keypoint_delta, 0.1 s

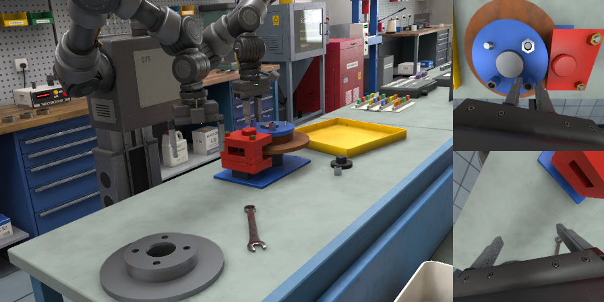R -95 320 1107, 0 100 0, 97 1 23, 110. L 59 302 1335, 0 100 0, -80 0 -60, 28. Base. Camera 459, -2 29 96, 100 7 0

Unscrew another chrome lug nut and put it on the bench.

R500500500 L499500501491500521510500478 B500500500
